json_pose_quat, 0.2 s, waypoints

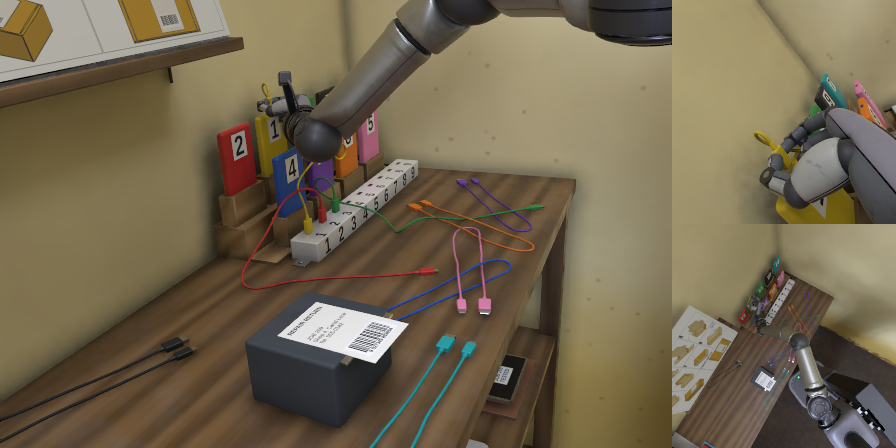R 11 -811 221, 27 -96 4, -96 -27 3, 0, tips 18 31 90, 15 48 91, 5 38 53, -8 36 47. Base. Camera 599 66 419, -59 -71 -38, -75 66 -8
{"arm": {"position": [0.011, -0.811, 0.221], "rotation": [0.445, 0.558, -0.412, 0.567], "gripper": 0.000, "thumb": [0.018, 0.031, 0.090], "index": [0.015, 0.048, 0.091], "middle": [0.005, 0.038, 0.053], "ring": [-0.008, 0.036, 0.047]}, "base": [0.000, 0.000, 0.000]}

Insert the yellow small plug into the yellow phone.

{"arm": {"position": [0.014, -0.813, 0.212], "rotation": [0.439, 0.583, -0.414, 0.544], "thumb": [0.019, 0.051, 0.077], "index": [0.021, 0.029, 0.077], "ring": [-0.008, 0.036, 0.048]}}
